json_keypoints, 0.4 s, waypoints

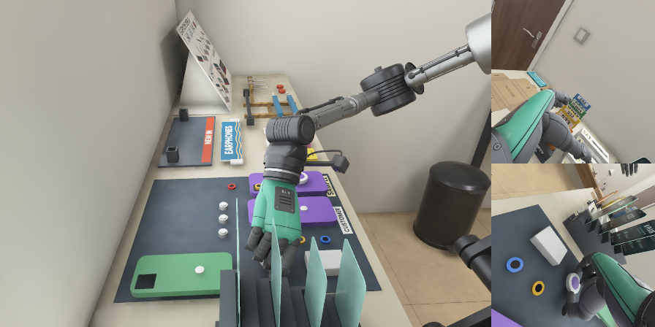R 544 -31 -1, 34 3 -94, -6 100 1, 20, tips 16 22 106, 17 70 107, 6 44 72, -10 40 64, -21 39 58. L 397 436 240, 76 -60 -24, -63 -78 -3, 96, tips 15 12 123, 21 -106 124, 4 -106 125, -13 -107 122, -28 -104 102. Base. Camera 592 375 431, -3 -86 -51, -100 5 -1
{"right": {"points": [504.0, -34.4, 112.4, 545.7, -51.1, -0.7, 543.3, -11.4, -0.4], "thumb": [16.3, 21.7, 106.0], "index": [17.0, 69.5, 106.9], "middle": [6.0, 43.5, 72.4], "ring": [-9.8, 39.9, 63.9], "little": [-21.3, 39.1, 57.7]}, "left": {"points": [305.7, 508.6, 269.3, 360.6, 391.2, 238.2, 433.3, 481.6, 241.8], "thumb": [15.0, 12.0, 123.1], "index": [21.1, -105.6, 124.2], "middle": [4.0, -106.2, 125.3], "ring": [-12.6, -106.9, 121.5], "little": [-28.1, -104.4, 102.2]}, "base": [0.0, 0.0, 0.000]}

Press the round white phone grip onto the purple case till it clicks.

{"right": {"points": [498.9, -38.2, 132.5, 540.0, -48.4, 19.5, 538.6, -23.6, 19.5], "thumb": [17.8, 34.0, 102.8], "index": [19.1, 58.4, 102.9], "middle": [6.0, 43.5, 67.9], "ring": [-9.7, 39.8, 59.7], "little": [-20.0, 40.1, 54.9]}, "left": {"points": [305.5, 508.6, 269.6, 360.4, 391.2, 238.5, 433.1, 481.5, 242.1]}, "base": [-0.5, -0.3, 0.000]}
